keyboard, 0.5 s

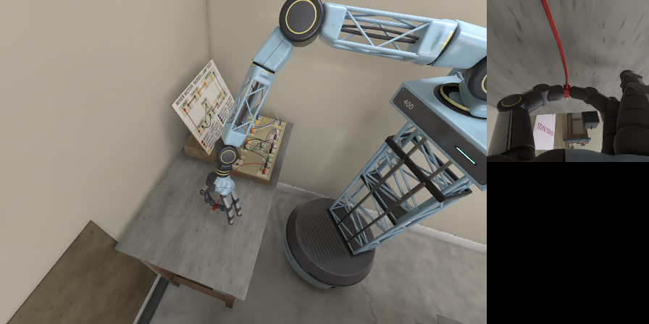R -67 874 429, -15 92 -36, 88 -5 -48, 7, tips 0 -18 157, 30 101 174, 0 12 160, -30 94 177. Base. Camera 1732, 5 79 61, 100 -6 0

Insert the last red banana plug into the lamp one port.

> d35 r40 w54 i17 q22 l6 x7 thumb 0 3 -2 middle 0 -5 -3 ring 0 0 -1
